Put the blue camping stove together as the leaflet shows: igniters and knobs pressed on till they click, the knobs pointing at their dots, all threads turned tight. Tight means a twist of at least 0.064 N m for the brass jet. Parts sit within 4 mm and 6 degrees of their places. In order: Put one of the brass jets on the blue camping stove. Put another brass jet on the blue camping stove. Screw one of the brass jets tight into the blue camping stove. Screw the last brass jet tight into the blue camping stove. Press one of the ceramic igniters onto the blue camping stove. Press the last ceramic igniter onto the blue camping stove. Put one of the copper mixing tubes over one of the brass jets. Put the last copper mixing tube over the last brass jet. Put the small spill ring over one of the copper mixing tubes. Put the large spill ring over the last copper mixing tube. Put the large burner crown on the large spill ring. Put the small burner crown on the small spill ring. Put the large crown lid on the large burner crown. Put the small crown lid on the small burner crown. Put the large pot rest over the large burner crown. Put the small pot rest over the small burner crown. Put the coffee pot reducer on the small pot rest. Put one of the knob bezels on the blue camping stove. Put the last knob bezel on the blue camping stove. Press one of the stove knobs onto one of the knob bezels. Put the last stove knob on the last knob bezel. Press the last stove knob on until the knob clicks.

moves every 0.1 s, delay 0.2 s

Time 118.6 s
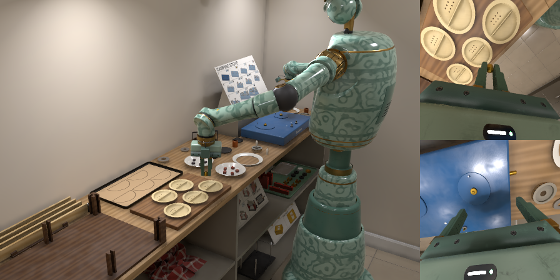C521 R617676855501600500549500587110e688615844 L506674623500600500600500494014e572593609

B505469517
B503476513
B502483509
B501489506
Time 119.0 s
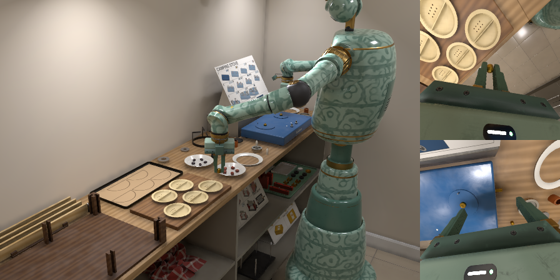C521 R615676868501600500543500590110e686615861 L517674630500600500600500500014e584593620

hold
hold
hold
hold
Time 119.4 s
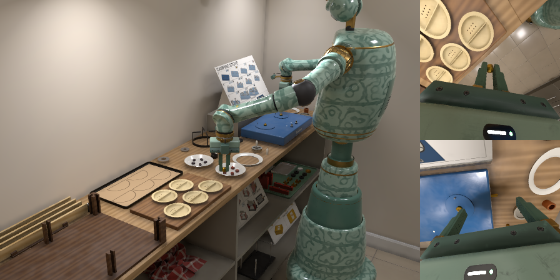C521 R614676872501600500542500591110e685615866 L521674632500600500600500502014e588593623

hold
hold
Re500506497
Re500517491
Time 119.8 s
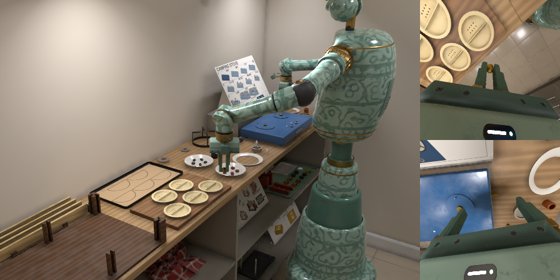C521 R614676871501600500542500591110e685615866 L521674632500600500600500502014e588593623

Re499525485
Re498528482
Re496528480
R501500500e493529478
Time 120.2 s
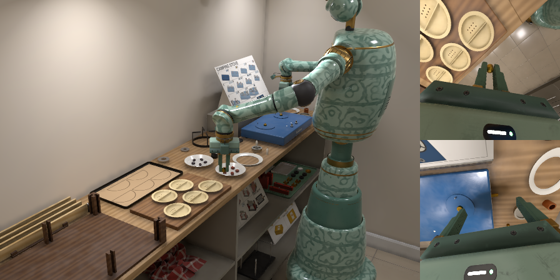C521 R614676871501600500541500591110e685620863 L521674632500600500600500502014e588593623

Re491528476
Re489526475
R501500501
Re496507493
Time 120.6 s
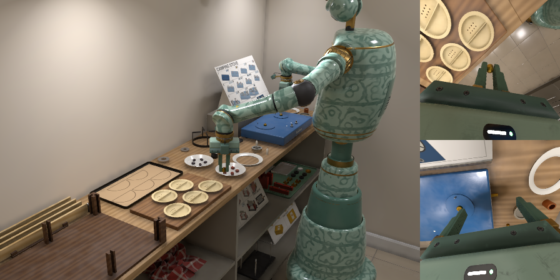C521 R614676871501600499541500591110e683632854 L521674632500600500600500502014e588593623

hold
hold
hold
R508499498500500500460
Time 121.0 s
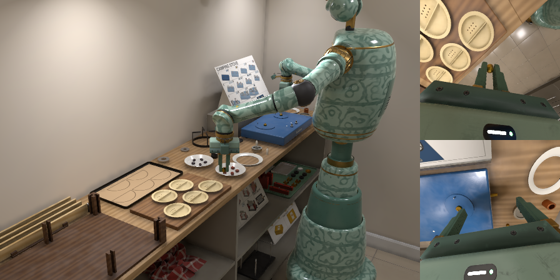C521 R614676871501600499541500591110e681637850 L521674632500600500600500502014e588593623

R519499496500499500460
R534500495500498500460
R547500492500496500460e548497495
R557500490500495500468e557496488
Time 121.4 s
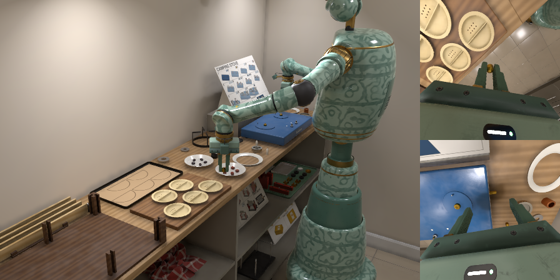C521 R617676871501600500541500591070e684636850 L521674632500600500600500502014e588593623

R563503489500495500500e561496479
R563513489500495500500e556501466
R557524491500495499500e544509456
R542536494
